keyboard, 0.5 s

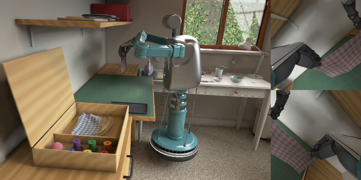R -85 284 1876, -26 97 2, -96 -26 6, 0, tips 14 37 125, 25 47 124, 9 50 126. L -97 284 1692, -26 97 2, 96 26 -7, 0, tips 16 -39 125, 25 -51 126, 8 -52 127. Base. Camera 532, 1 32 95, 100 -4 0

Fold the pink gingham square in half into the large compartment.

-
